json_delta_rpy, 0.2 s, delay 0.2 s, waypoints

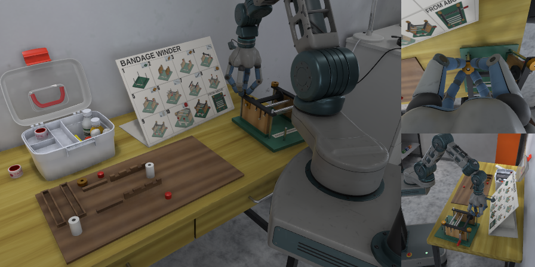R 473 -393 132, 0 0 -100, -98 -20 0, 22, tips 0 -20 156, 20 0 157, 0 20 157, -20 0 156. Base. Camera 32 637 624, 44 -73 -52, -86 -52 0

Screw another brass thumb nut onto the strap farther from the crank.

{"arm": {"position": {"x": -0.9, "y": 0.6, "z": 0.5}, "rotation": {"roll": 0.0, "pitch": 0.0, "yaw": -10.2}, "grip": 0.04, "thumb": {"thumb_x": 0.0, "thumb_y": 3.4, "thumb_z": -1.3}, "index": {"index_x": -10.4, "index_y": 0.0, "index_z": -5.0}, "middle": {"middle_x": 0.0, "middle_y": -8.7, "middle_z": -4.0}, "ring": {"ring_x": 8.3, "ring_y": 0.0, "ring_z": -3.9}}, "base": {"forward": 0.0, "left": -0.1, "turn_left": 0.0}}
